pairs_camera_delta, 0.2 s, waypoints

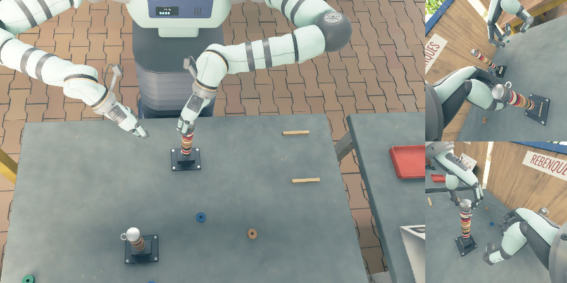R -193 -44 968, 30 16 94, 55 77 -31, 28, tips 13 11 90, 13 67 92, 5 37 63. L -67 -49 994, -9 42 90, 47 -78 41, 31, tips 14 -18 104, 20 -62 105, 5 -61 105. Base. Camera 1142, 10 -43 -90

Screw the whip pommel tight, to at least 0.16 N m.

R: position x=+0 y=+0 z=+0 grip=+1 thumb thumb_x=+0 thumb_y=+0 thumb_z=+0 index index_x=+0 index_y=+0 index_z=+0 middle middle_x=+0 middle_y=+0 middle_z=+0 | L: position x=+0 y=+0 z=+2 rotation rx=-2.3 ry=+11.0 rz=+24.0 grip=-15 thumb thumb_x=+0 thumb_y=-11 thumb_z=-2 index index_x=-1 index_y=+6 index_z=-1 middle middle_x=+0 middle_y=+5 middle_z=-1 | base forward=+0 left=+0 turn_left=+0.0
